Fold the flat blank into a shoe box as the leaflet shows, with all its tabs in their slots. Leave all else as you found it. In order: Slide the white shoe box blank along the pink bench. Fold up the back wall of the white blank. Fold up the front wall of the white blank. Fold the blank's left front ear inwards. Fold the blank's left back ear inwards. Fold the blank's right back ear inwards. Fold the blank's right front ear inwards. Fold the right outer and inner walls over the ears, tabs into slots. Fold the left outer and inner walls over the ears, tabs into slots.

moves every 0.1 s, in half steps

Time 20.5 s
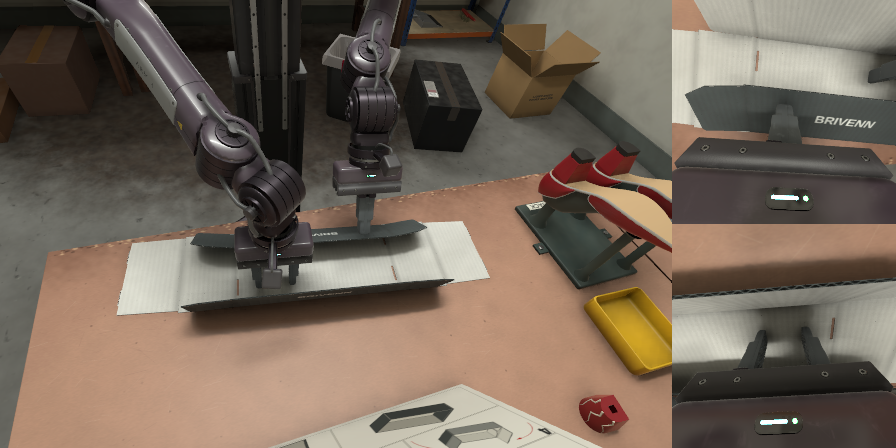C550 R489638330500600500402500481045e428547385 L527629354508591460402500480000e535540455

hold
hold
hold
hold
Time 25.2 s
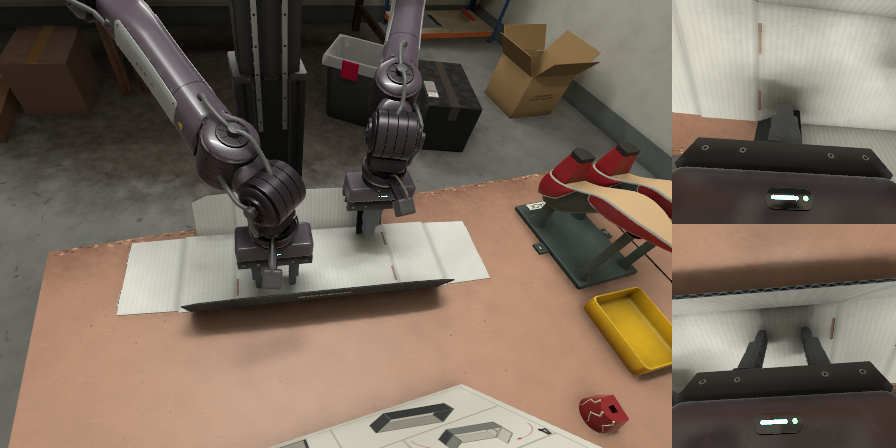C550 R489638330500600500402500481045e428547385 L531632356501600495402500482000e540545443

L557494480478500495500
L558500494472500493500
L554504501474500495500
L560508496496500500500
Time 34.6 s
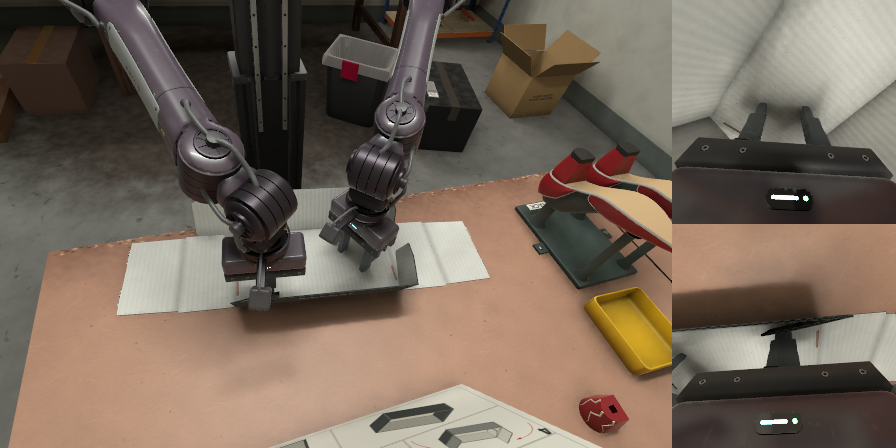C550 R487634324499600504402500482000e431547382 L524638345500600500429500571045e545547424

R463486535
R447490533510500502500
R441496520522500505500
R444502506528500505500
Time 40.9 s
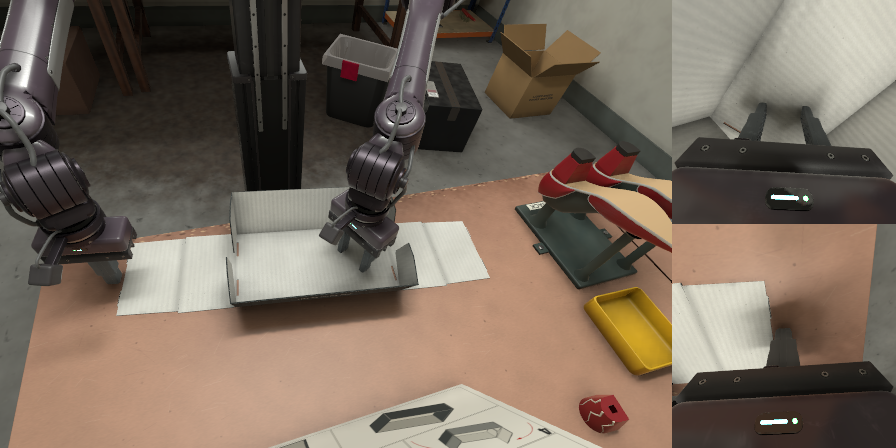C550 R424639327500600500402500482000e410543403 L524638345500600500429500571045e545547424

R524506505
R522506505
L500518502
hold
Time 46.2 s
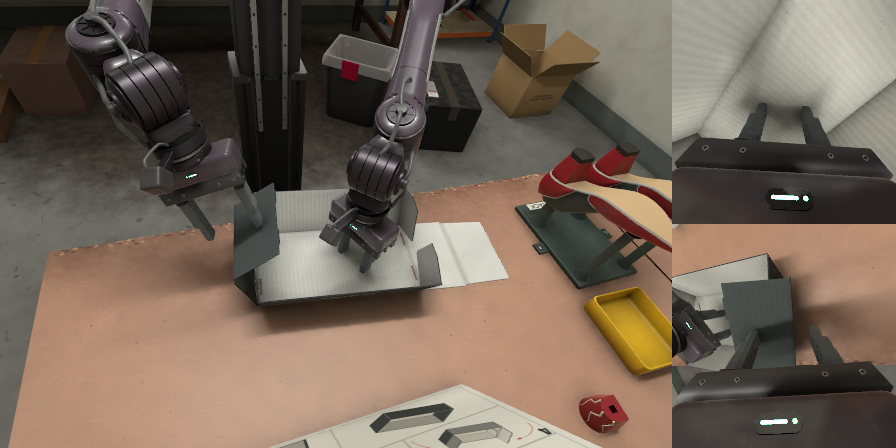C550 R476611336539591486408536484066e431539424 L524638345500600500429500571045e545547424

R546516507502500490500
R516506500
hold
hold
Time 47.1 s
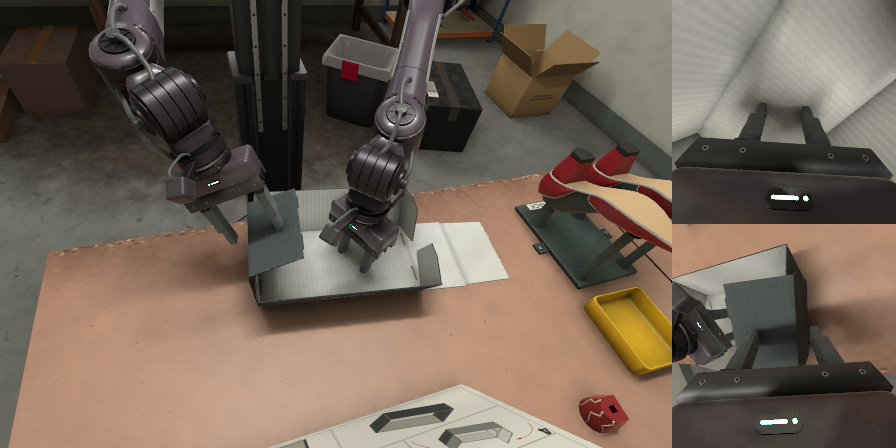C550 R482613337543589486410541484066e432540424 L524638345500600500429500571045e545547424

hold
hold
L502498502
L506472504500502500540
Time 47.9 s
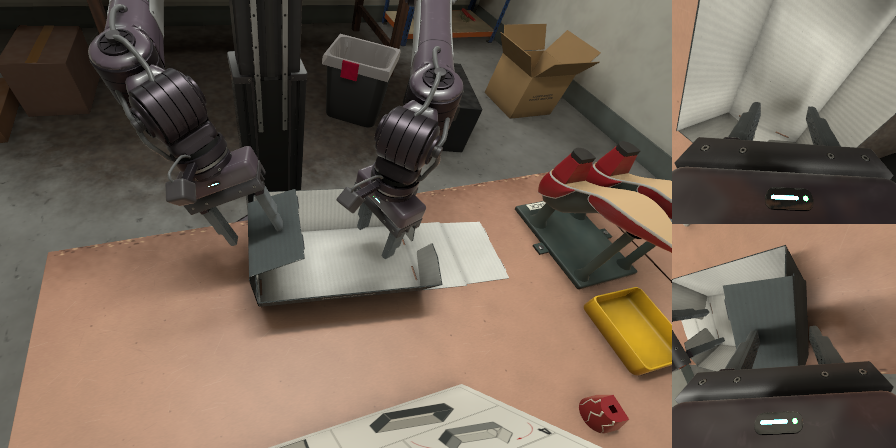C550 R482614337543589487410541484066e432540424 L533622346500600500446500584068e546547431

L552438511500538500540
L552442509500536500535
L558456512500536500500
L562474514502534500500
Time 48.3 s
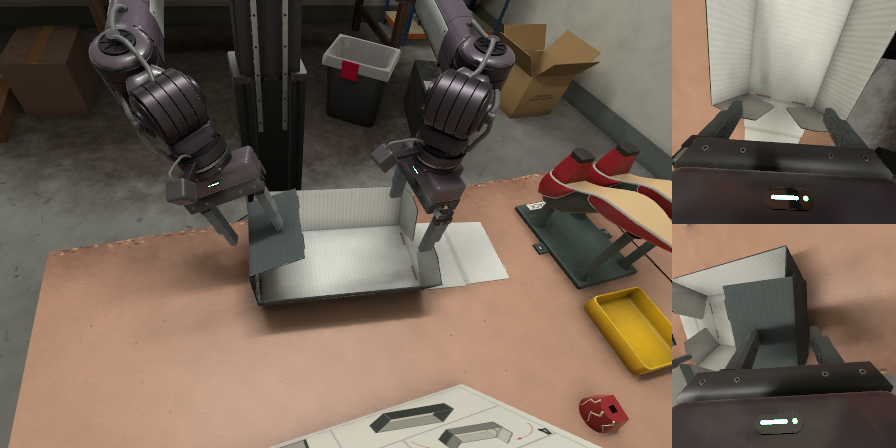C550 R482614337543589487410541484066e432540424 L545611349500600500472500596110e540547435

L550500511502526500500
L532522507500516500500
L516532504
L504530502500500498460
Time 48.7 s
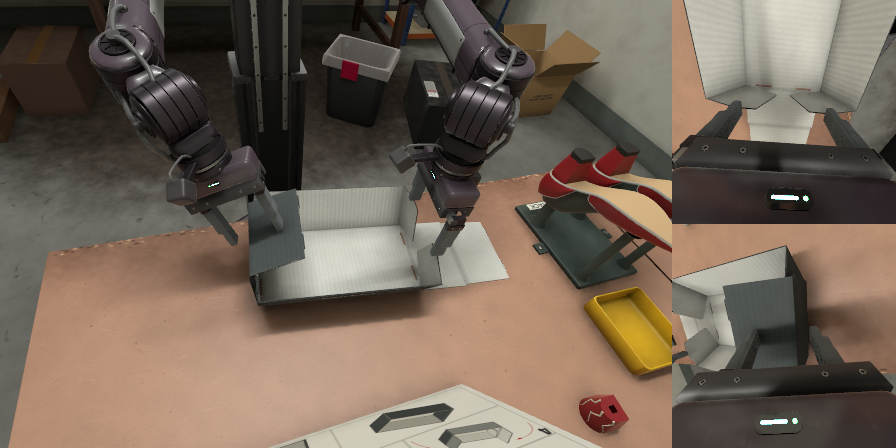C550 R482614337543589487410541484066e432540424 L551615349500600500482500598109e542547434

L498520502500500498460
L496522504502500500460
L494524506
L494526506
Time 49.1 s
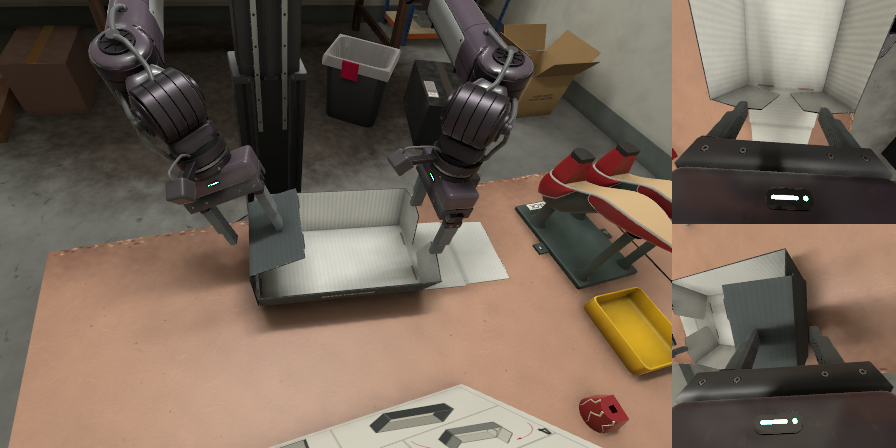C550 R482614337543589487410541484066e432540424 L551616349501600499482501598087e545547434

L494528506502500502460
L494526506502500502471
L494522506
hold
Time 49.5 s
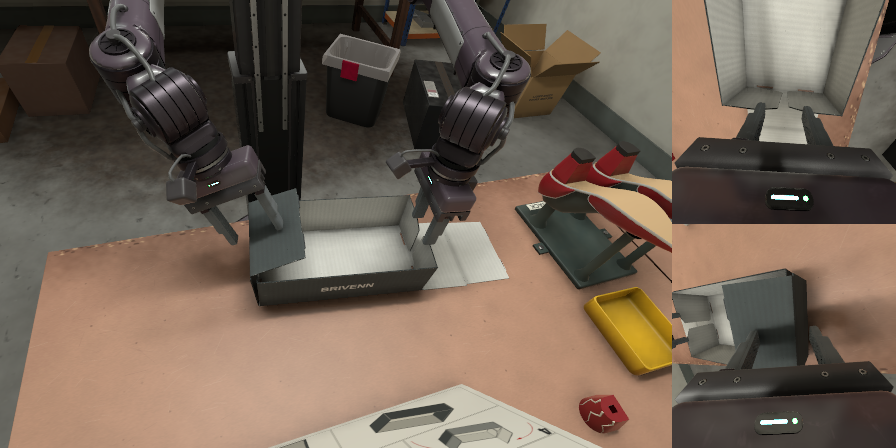C550 R482614337543589487410541484066e432540424 L551618349500600499482502598049e546546434

L494516504
hold
hold
R524522501498500512500e457506481
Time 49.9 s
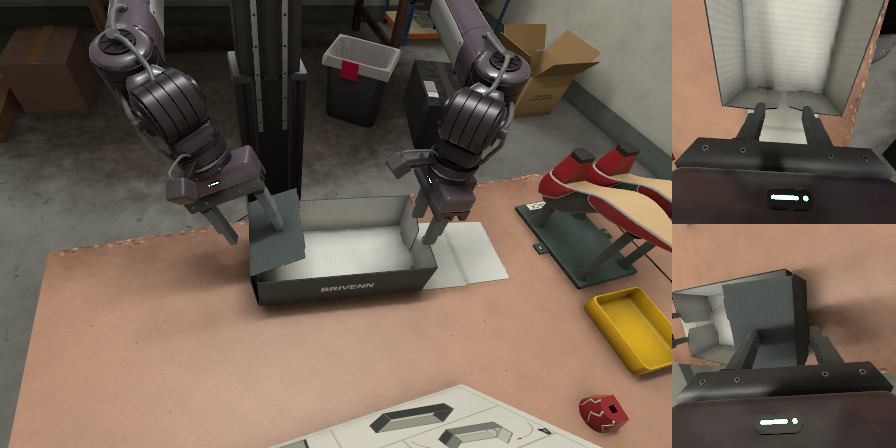C550 R483614337542590486410540484066e432540424 L551618349500600499482501598049e546546434

R544544505495500526500e427516454
R530556507495500534500
R508558504493500536460
R486558500493500536460
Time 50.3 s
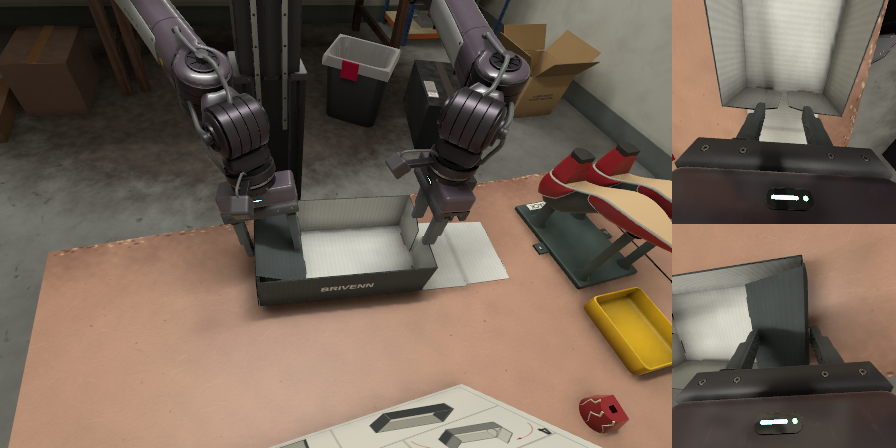C550 R488626338518597482403515482066e419544410 L551618349500600499482501598049e546546434

R472554495493500532460
R468544493495500522500
R470534493498500512460
R482520496500500506469
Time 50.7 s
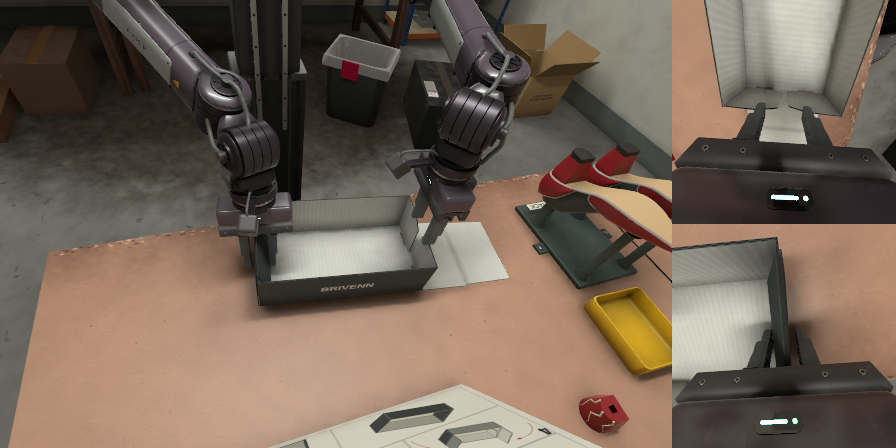C550 R482635337504598479402500482027e416545400 L551618349500600499482501598048e546546434

hold
hold
R498502500500500500486
hold
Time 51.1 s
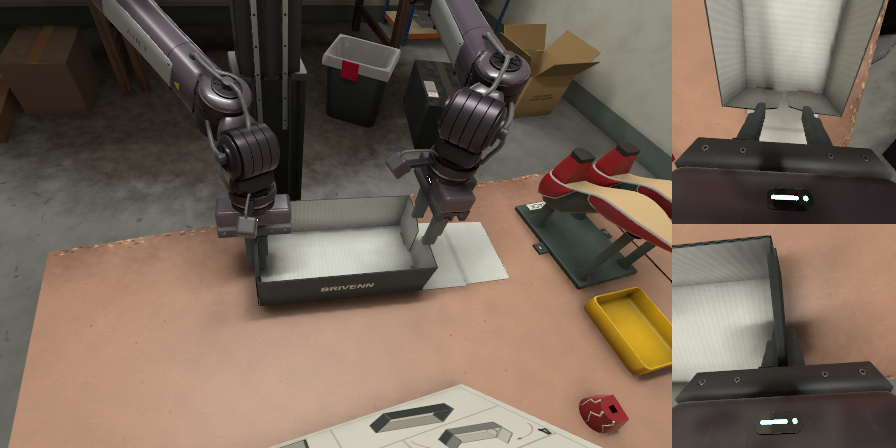C550 R481636337503598480402500482006e416545400 L551618349500600499482501598048e546546434

hold
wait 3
R500510500500500498506
R500520500
R500528500
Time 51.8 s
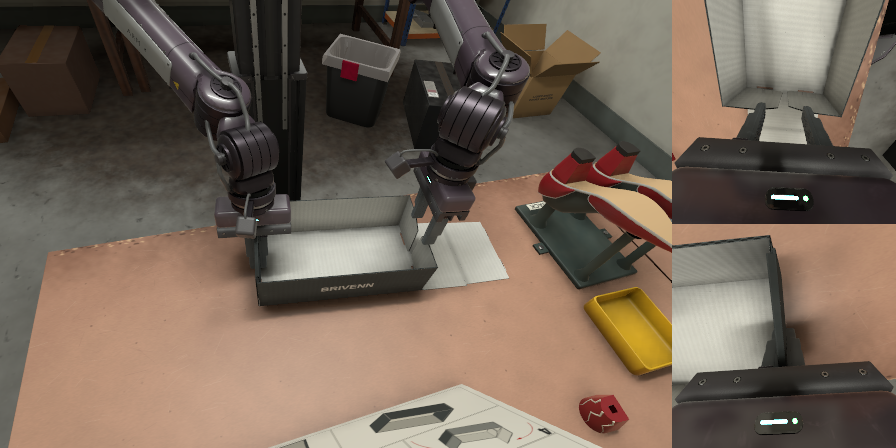C550 R481636337503598480402500483006e417545400 L551618349500600498482502598048e547546434

R500534500
R500536500
R500536500500498500506
hold
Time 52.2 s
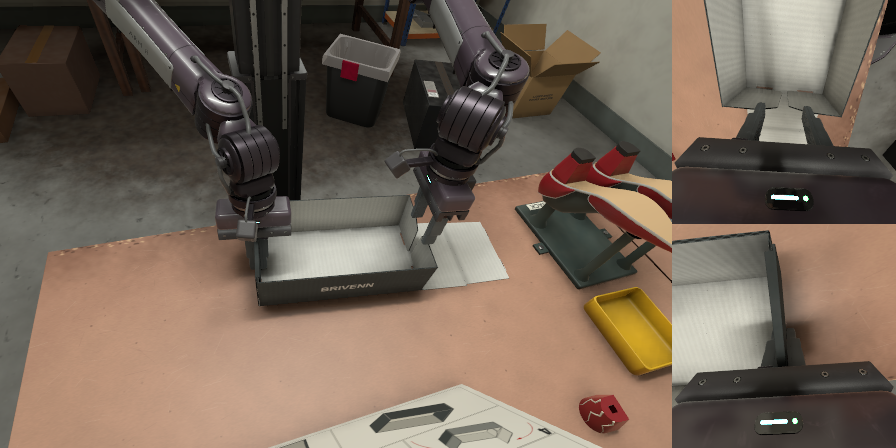C550 R481637337503598481402499483007e418546400 L551618349500600498482502598049e547546434

hold
R500518500496500498490 L490514502
R500506502 L484508500
R500502504 L486496502
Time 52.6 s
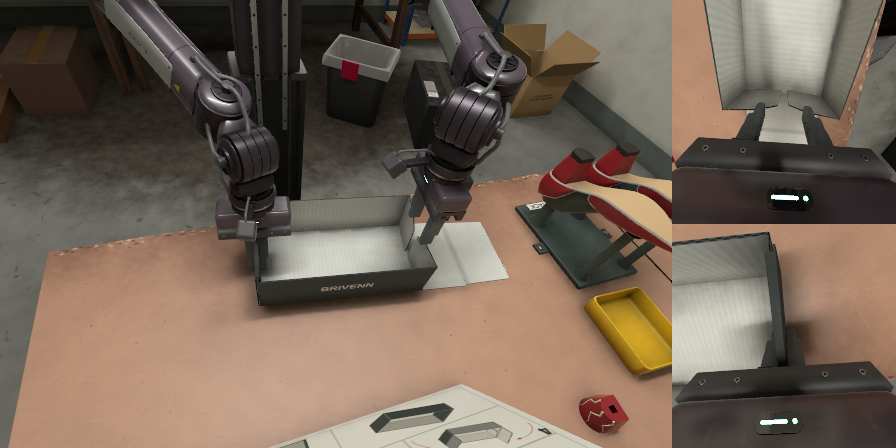C550 R481637337503598481402500483007e417546400 L549618349500600499482501598049e546547434

R498502502 L496482502502496500460
R486502500 L508476500500484500460
R470502493 L516480500500470500460
R462504491 L518486500500464500460
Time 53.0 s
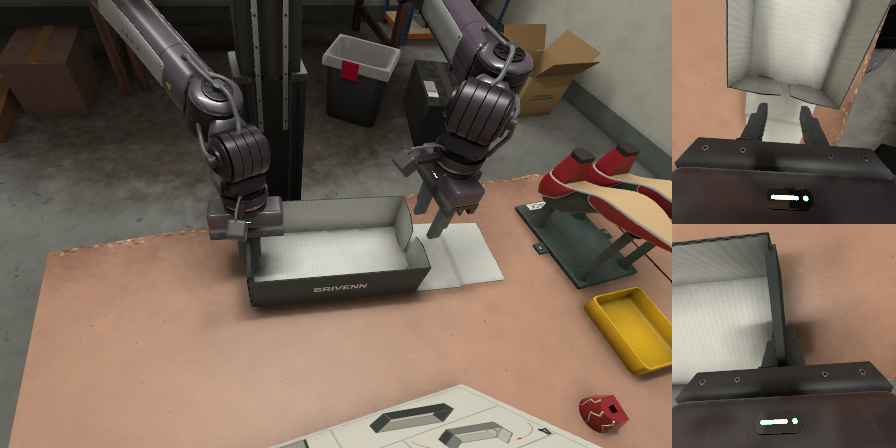C550 R477636336504598480401500483006e415545402 L552613349500600500467500595035e541547434

R460504491498498500500 L522492501500462500460
R460504491 L524498501500462500472
R464504489 L524502503500464500500
R476508493 L526506505500464500500
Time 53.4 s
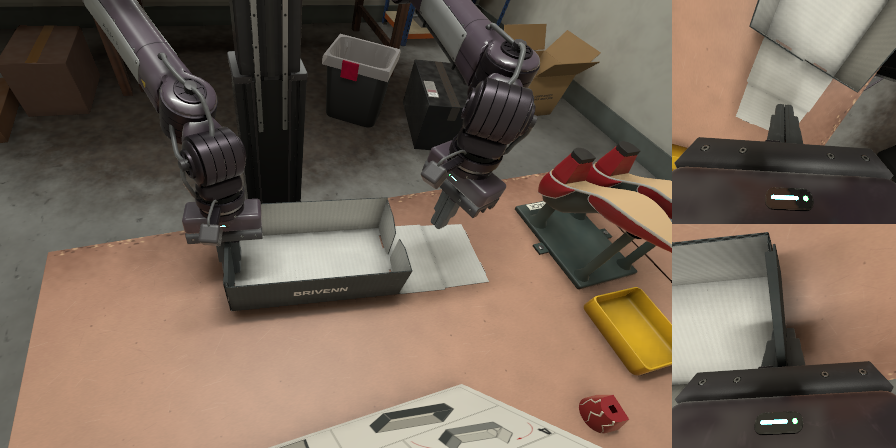C550 R470637334504598481402500482006e412544404 L557613349500600500442500581000e539547434

R490512500 L526510507500462500500
R496514500 L528514507500464500500
L526518505500464500500
L528518505500462498500
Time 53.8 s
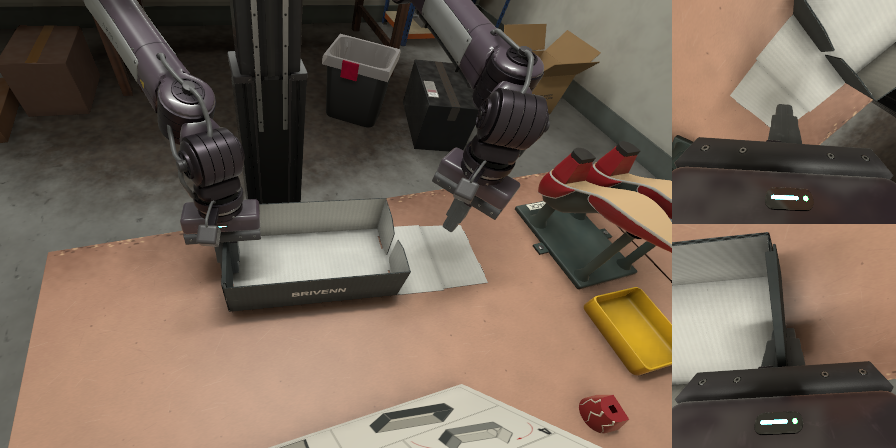C550 R470637334503598481402500482006e412544404 L563617350499600500421499561000e539547434

L528520507500464498500
L530522507500464500500
L530522507500464500500
L530522507500464500500
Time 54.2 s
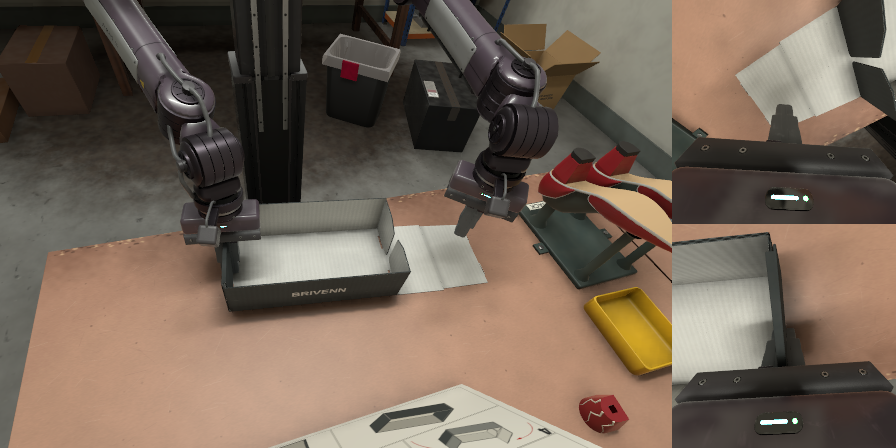C550 R470637334503598482402500482006e412544404 L570621351499600500408500540000e540547433

L532524507500464500500
L534526507500462498500
L534528507500462498500
L536530507500464500500
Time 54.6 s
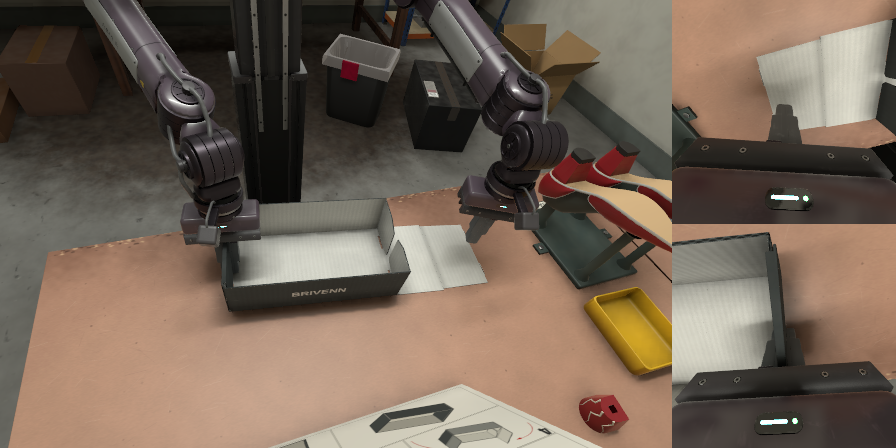C550 R470637334503598482402500482006e412544404 L578628353500600500400500509000e541547431

L536534507500464500500
L538538507500464500500
L538538509500466498500
L522534505500480498500
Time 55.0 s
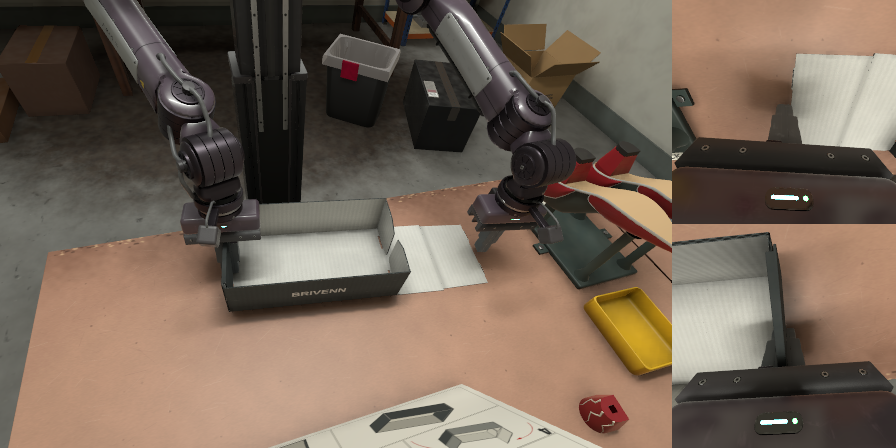C550 R470637334503598482402500482006e412544404 L587637355500600500401500483000e543547426

L504528502
L494514498
L488506500500500500500
L482504498
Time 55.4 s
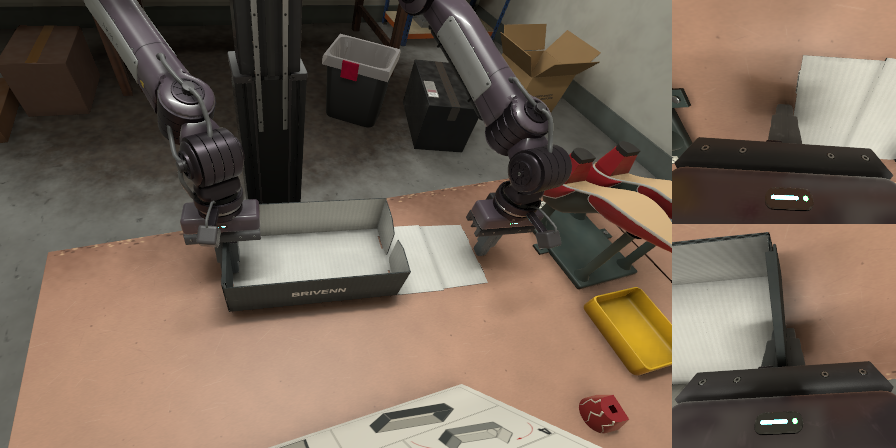C550 R470637334503598482402500482006e413544404 L587639355500600500402500482000e544547425

R496514500 L474504497
hold
hold
L486496502
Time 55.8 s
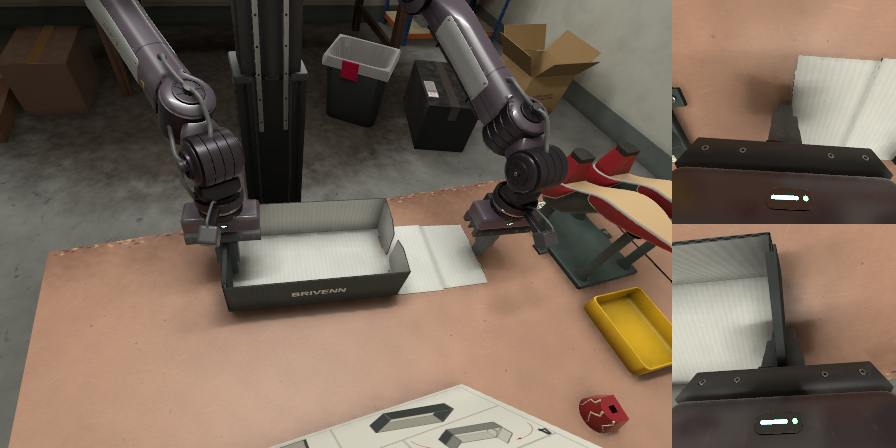C550 R470637334503598482402500482006e412544404 L586639355501600500402501482000e543547425

L490488504
L488474502
L484464500
L476458497
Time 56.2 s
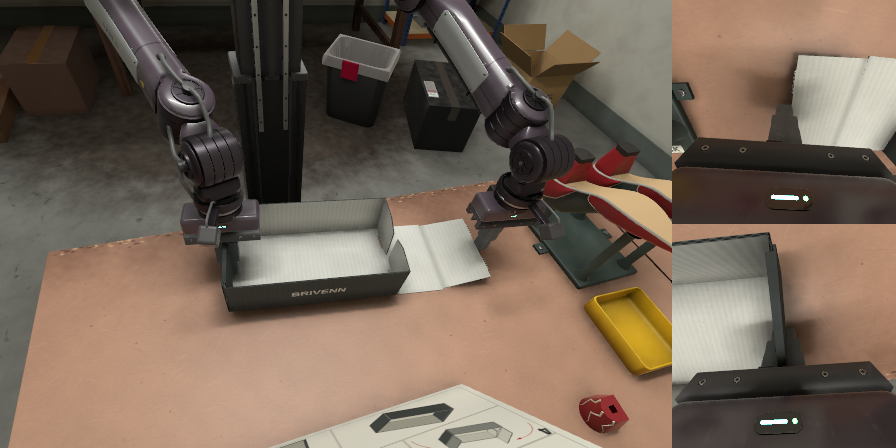C550 R470637334503598482402500482006e412544404 L585633355500600500402500482000e542547427

L470454497
L460456495
L460462495
L486474500
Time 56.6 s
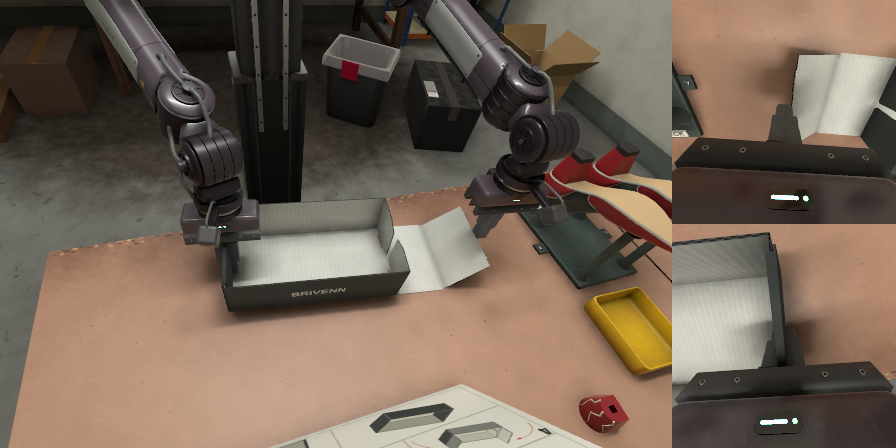C550 R470637334503598482402500482006e412544404 L580623354500600500402500482000e538547431

L520492507
L540526507
L540554507
L524540505
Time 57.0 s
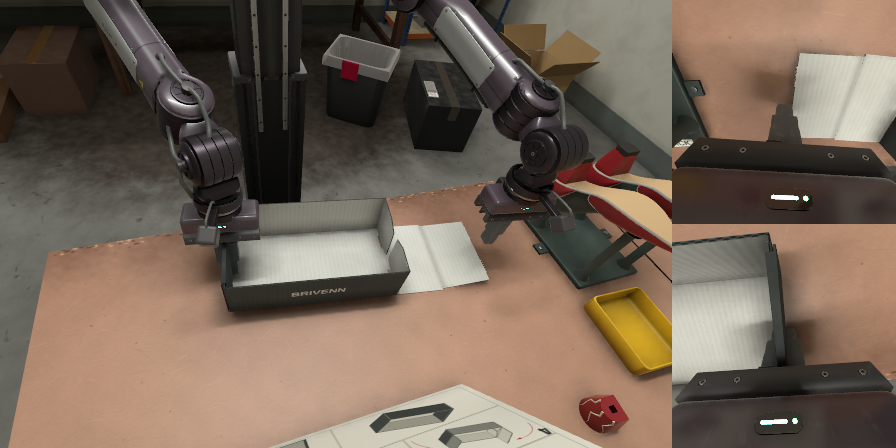C550 R470637334503598482402500482006e412544404 L587631355499600500402499482000e541547427

hold
hold
L496498502
hold
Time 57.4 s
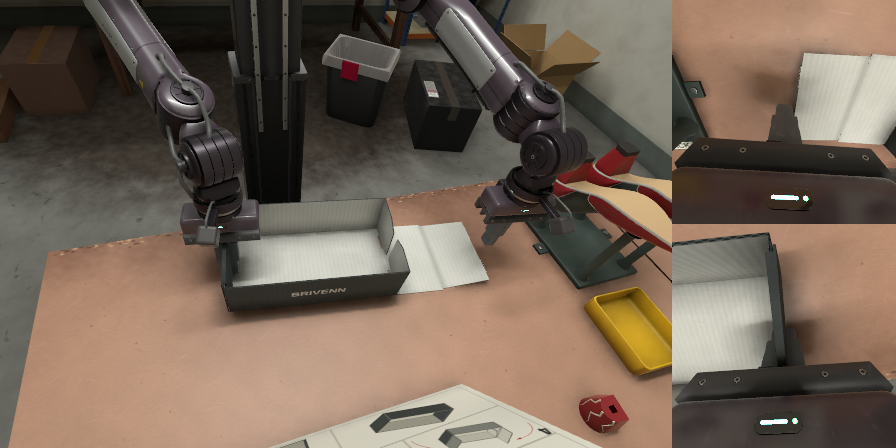C550 R470637334503598482402500482006e412544404 L588631355499600500402499482000e541547427

hold
L498498500
L496498500
L494500500
hold
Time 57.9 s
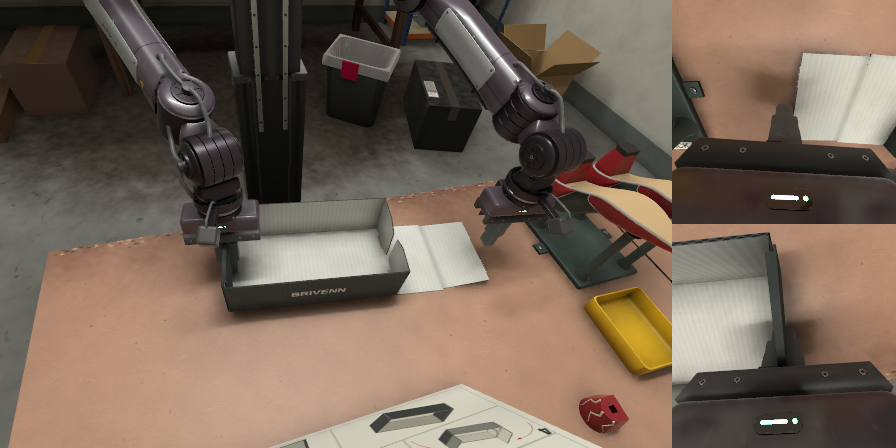C550 R470637334503598482402500482006e412544404 L587631355499600500402500482000e541547427

L498498500
hold
hold
Le510500504
Le520498509
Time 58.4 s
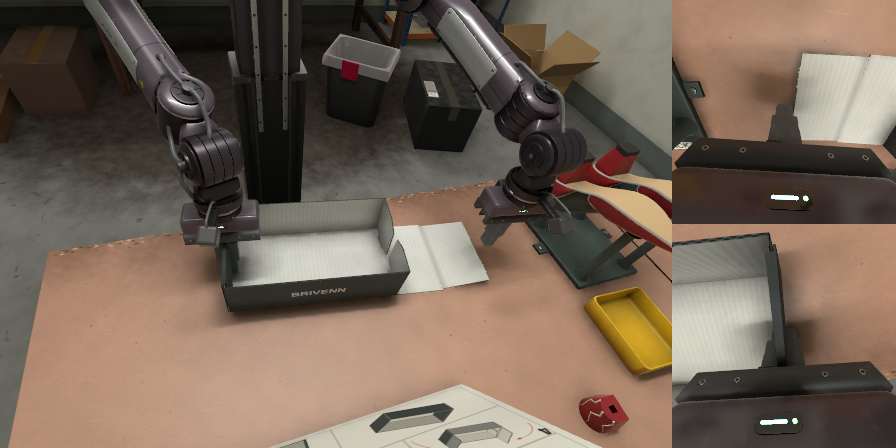C550 R470637334503598482402500482006e412544404 L587631355500600500402500482000e542547427

Le522498509
L498508500
L496528496
L496538494500500498500
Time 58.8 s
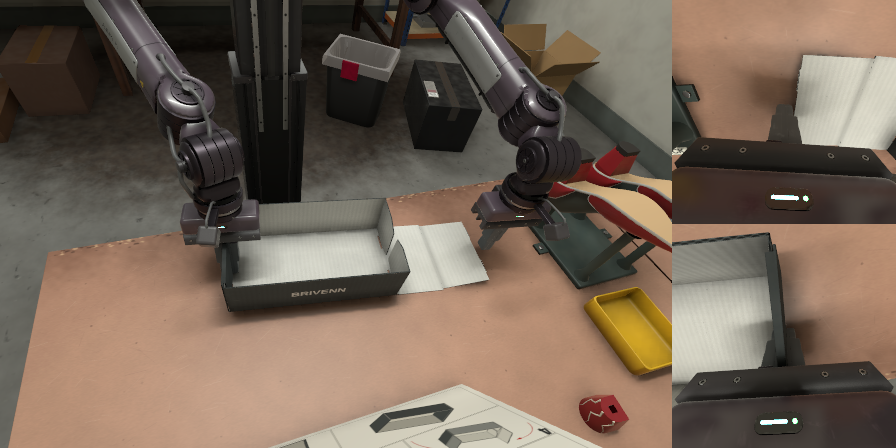C550 R470637334503598482402500482006e412544404 L587635355500600500402500482000e546547427

L494530498e518498496
L490518500
L488506498
L486494496498500506500
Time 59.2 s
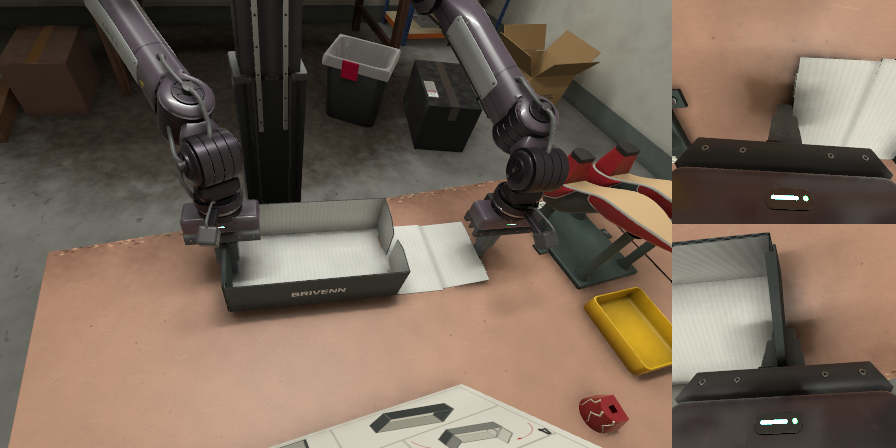C550 R470637334503598482402500482006e412544404 L586639354500600500402500482000e548547427

L486480498496500516500
L484468498495500526500
L480462497495500532500
L474462495491500532500
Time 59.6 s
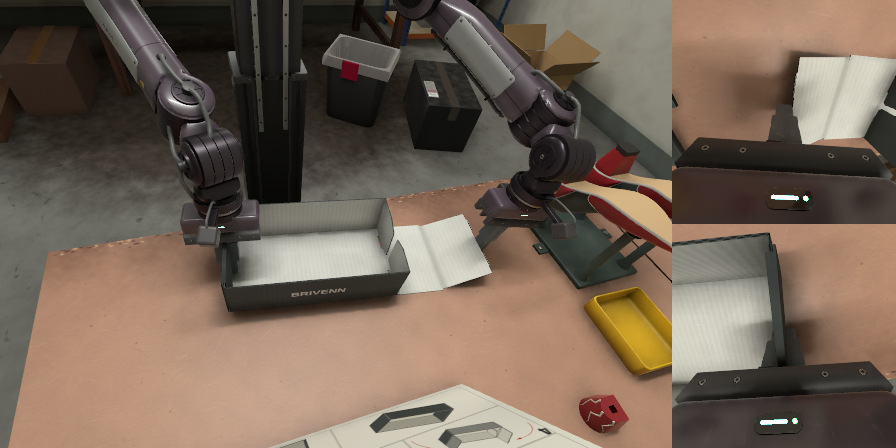C550 R470637334503598482402500482006e412544404 L583632354480598496404479483000e542547420

L470464495487498530500
L470472495487498522500
L480486497494498510500
hold
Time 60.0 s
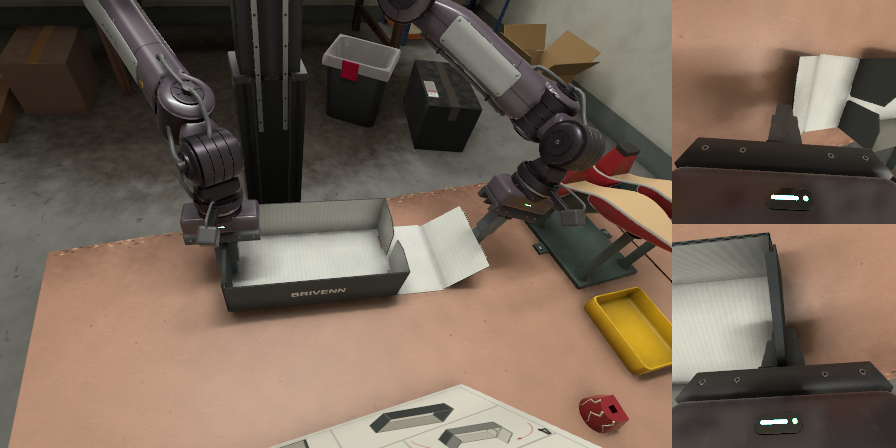C550 R470637334503598482402500482006e412544404 L578627353468594489407466483000e534546411

hold
L498500502500500500500
hold
L498500500
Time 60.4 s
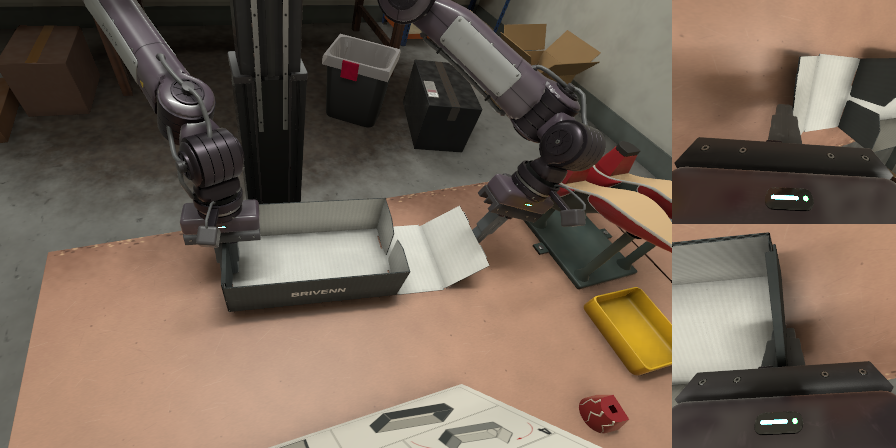C550 R470637334503598482402500482006e412544404 L579627353468594489407466483000e534546411

L492496498498500498500
L478488495492498494500
L472486493492496492500e477502529
L480490495e509504528
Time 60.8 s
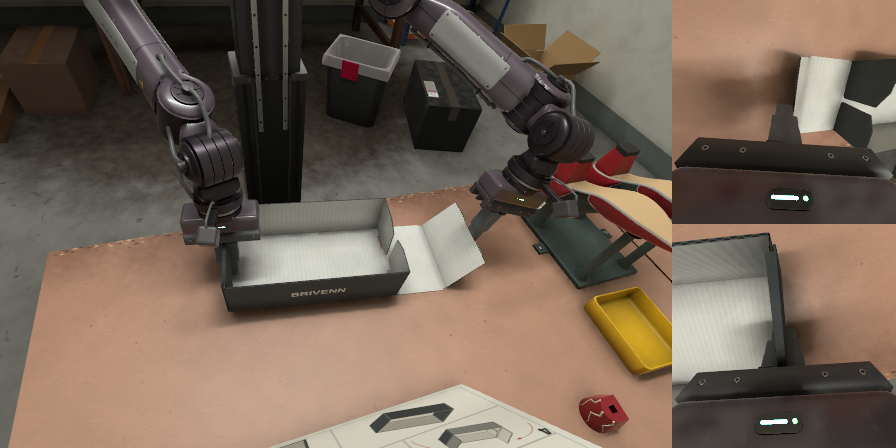C550 R470637334503598482402500482006e412544404 L575625352472595484406469483000e531547415

L494496498498500498500e533504521
Le542504517
Le545502519
Le549500521
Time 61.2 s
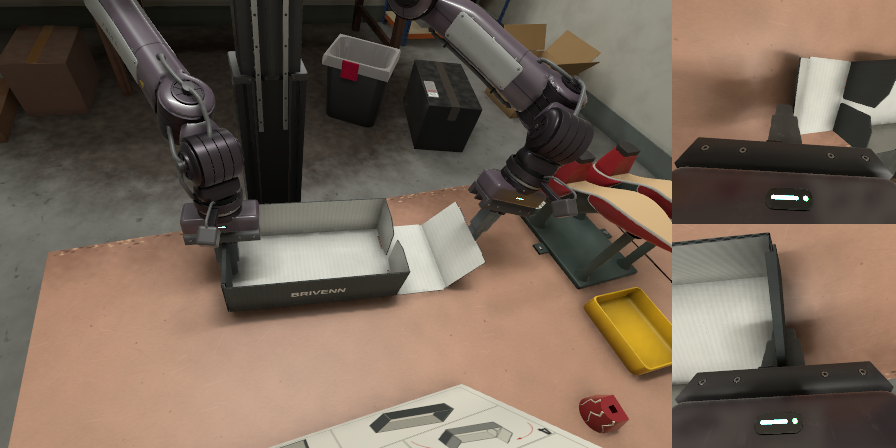C550 R470637334503598482402500482006e412544404 L575625352472595484406470483000e539547419

Le555498526
Le559496526
L496500502500498498540e553494531
L488498502496498488540e525494551
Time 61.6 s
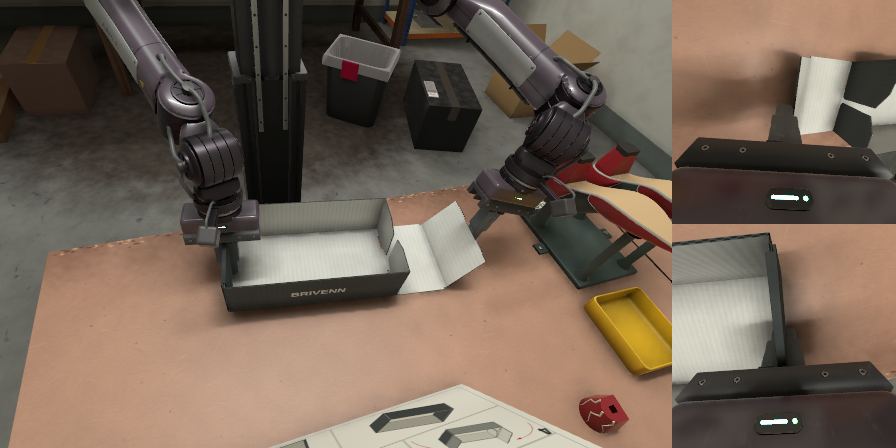C550 R470637334503598482402500482006e412544404 L575625352474595484406472483000e551546426

L474490499493498480540e490496568
L456474497488496484540
L448462493488496492540
L452454489492498498540
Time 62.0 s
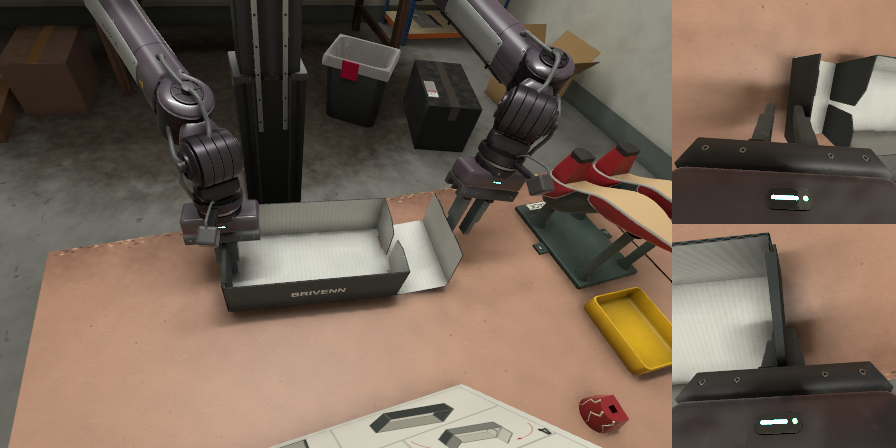C550 R470637334503598482402500482006e413544404 L566619351484596476404480482032e546546439

L456452489498500502540
L450458491500500506527
L444468490498500510500
L436484488496500516500
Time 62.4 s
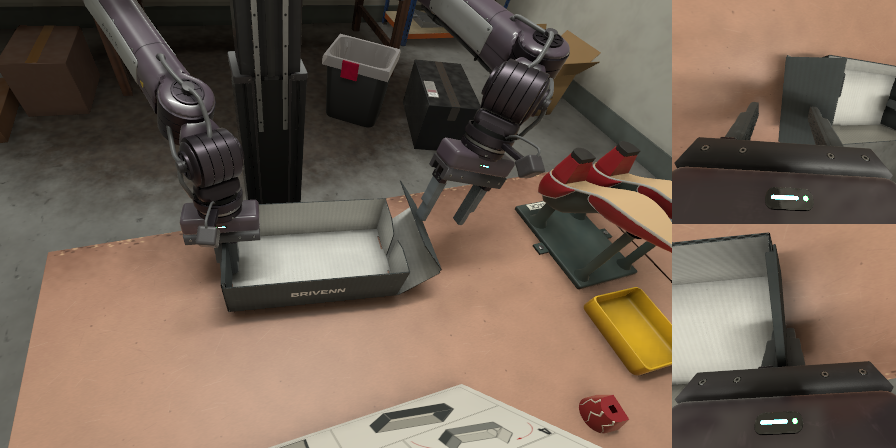C550 R470637334503598482402500483006e412544404 L556611349480595475405475482066e538546438

L428500486495500522500
L422514486497500522500
L426520488498500518500
L454514493
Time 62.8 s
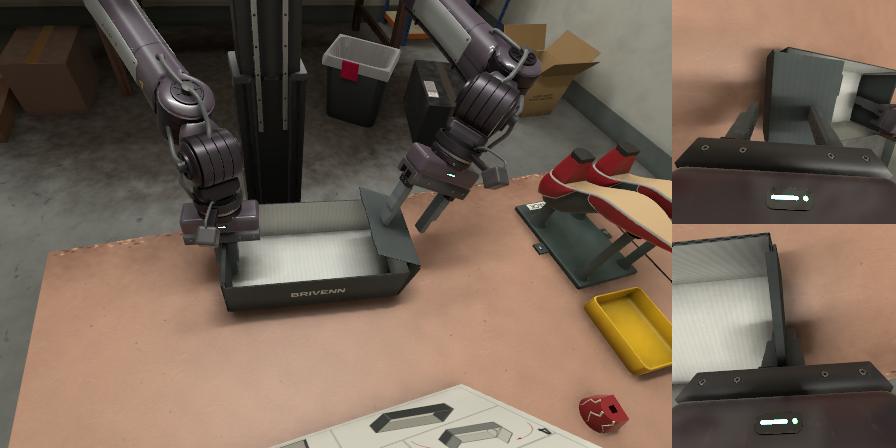C550 R470637334503598482402500482006e413544404 L539613346465590472410460483066e532546436

hold
L498500500
hold
L496504500
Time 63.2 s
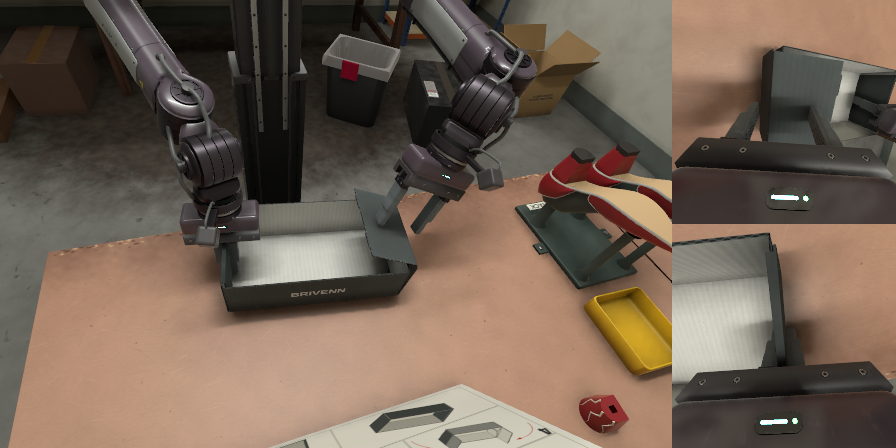C550 R470637334503598482402500482006e413544404 L538613346465590472410460483066e532546436

L478522495502500488500
L462542491505500474500
L468552495505500466500
L488558500505500464460
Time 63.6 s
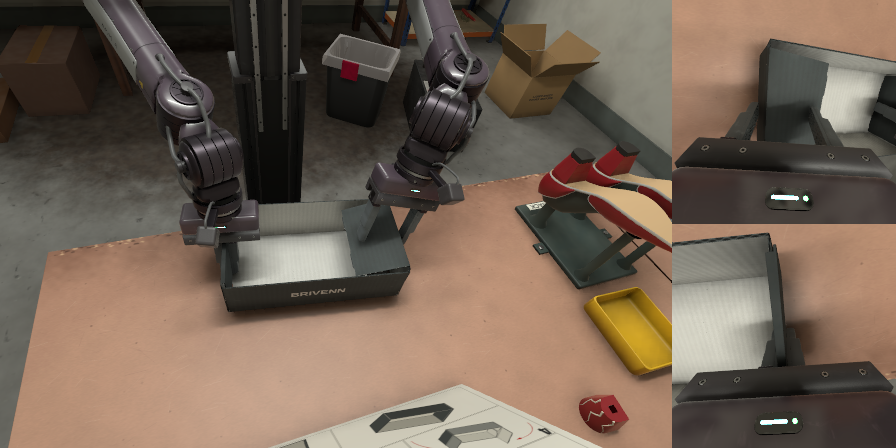C550 R470637334503598482402500482006e413544404 L532623344483595475404478482066e538545442

L510558506507500464460
L528554509507500468460
L532546509503500478500
L528534507500500486460
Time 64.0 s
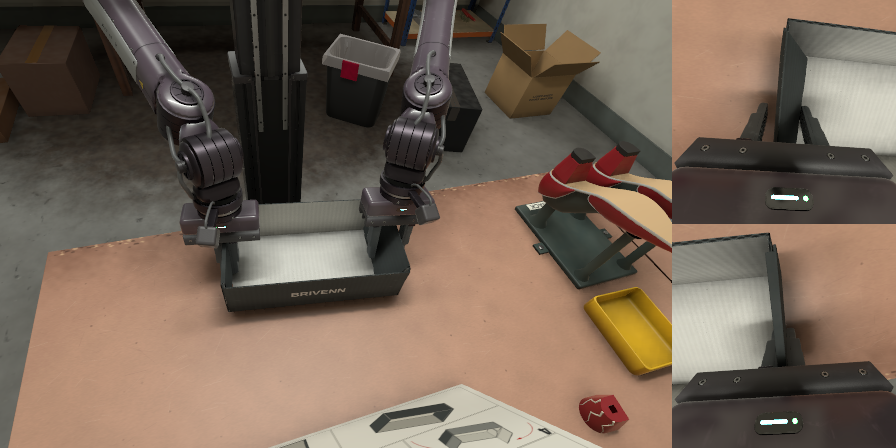C550 R470637334503598482402500482006e413544404 L538634346502598479402498482035e552545439

L516518504502500492471
hold
L502502500500500500500
L502502500500500500479
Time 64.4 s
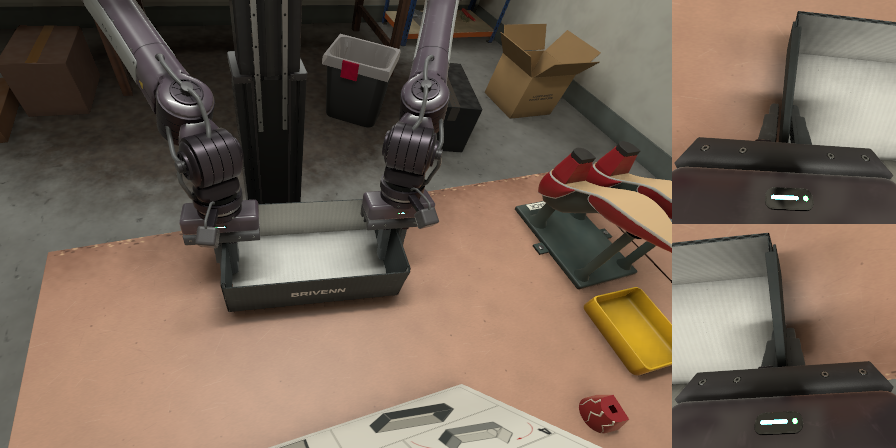C550 R470637334503598482402500482006e413544404 L539635346504598480402500482014e553545438

hold
hold
hold
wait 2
L502510500500500500506
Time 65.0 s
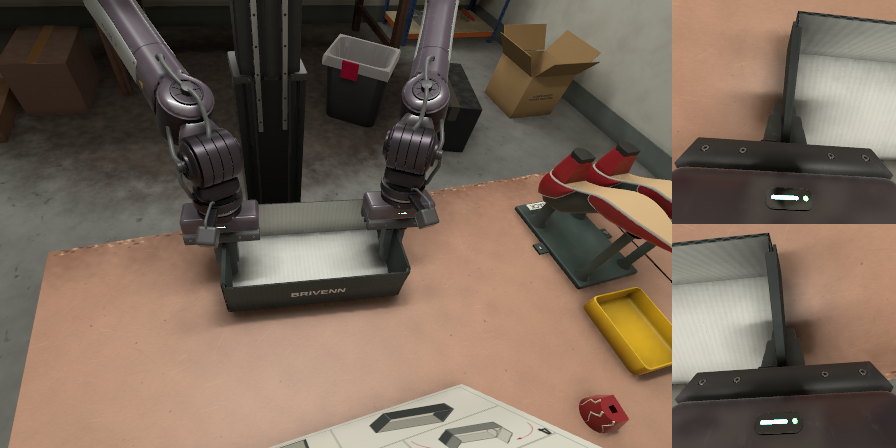C550 R470637334503598482402500482006e413544404 L539635346504598480402500482006e553545438

L502518500
L502526500
L502532500
L502532500500500500506
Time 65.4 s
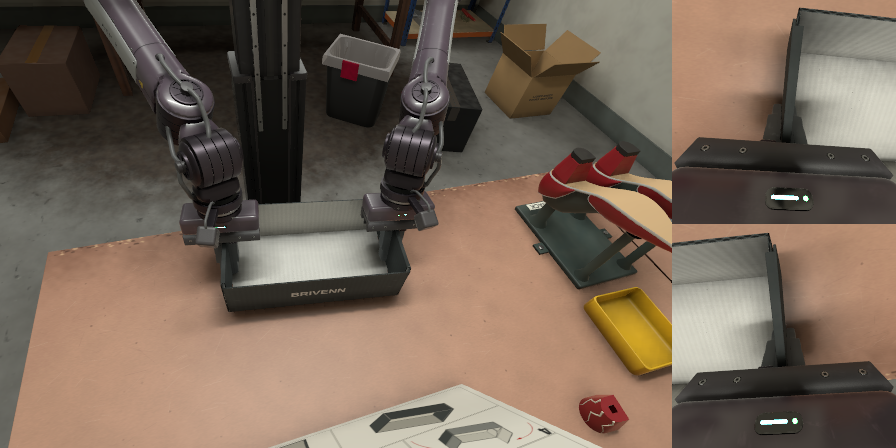C550 R470637334503598482402500482006e413544403 L539637346504598480402500482007e553545437

L502532500
hold
L502532498
hold
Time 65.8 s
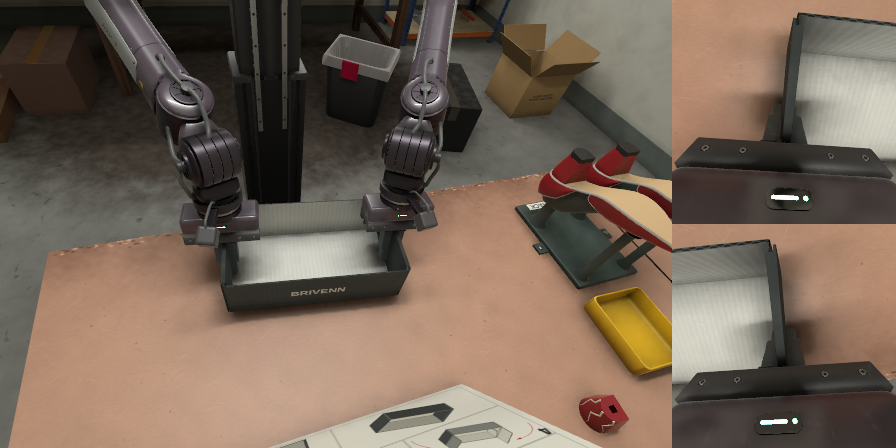C550 R470637334503598482402500482006e413544403 L539637346504598480402501482007e553545436

hold
R498514502494500500514 L502532498498500500514
hold
hold
hold
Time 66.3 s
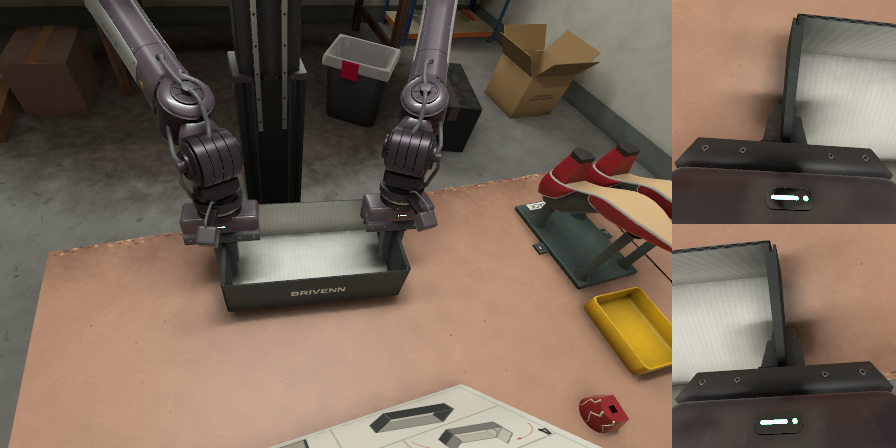C550 R470637334503598482402500482006e413544403 L539637346504598480402501483010e553545436

hold
L502530498
R498502502496500500525 L502518498496500500525
R500464504 L500478498
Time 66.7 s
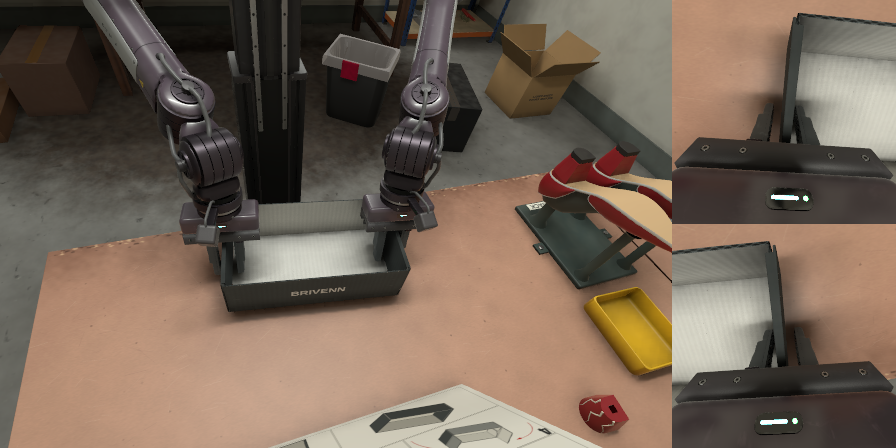C550 R469636334503598481402499483034e412544403 L539637346504598481402501483034e553545437

R502424502 L500434498
R502402502 L498400498
R498404508498500498540 L496396508496500500540
R496406512496500498540 L498398512496500500540
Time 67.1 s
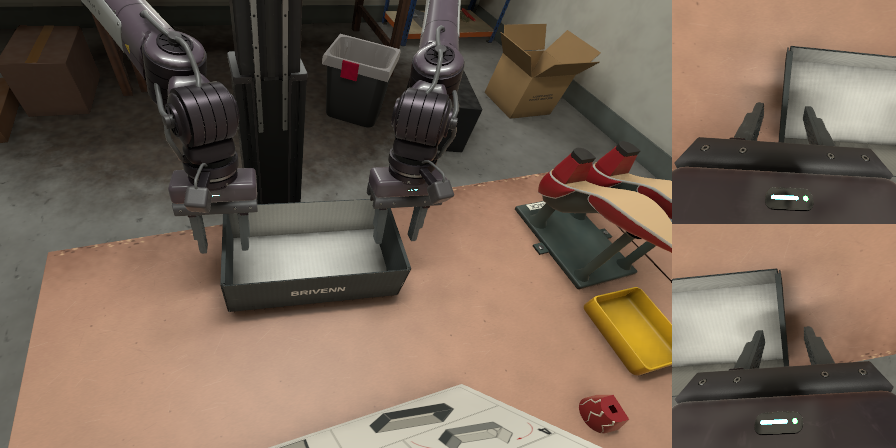C550 R469618334503598480402500483059e406541407 L539619346504598479402500482059e553543444

R494408516494500498540 L504402518494500498540
R487410524492500500537 L507404530494500498536
R483422528494500500500 L509418536494500500500
R487458520 L505454522496500500500
